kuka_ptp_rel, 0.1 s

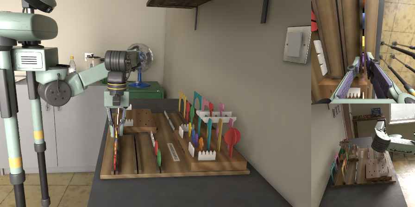R joints -30 108 71 130 64 92 -12, 485 -217 64, 0 0 -100, -100 1 0, 16. Torso joints 601. Base. Camera 501 -1075 386, 13 96 -25, 99 -13 3

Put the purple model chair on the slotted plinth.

PTP_REL {A1 0.08, A2 0.00, A3 0.13, A4 0.00, A5 0.03, A6 0.03, A7 0.06}
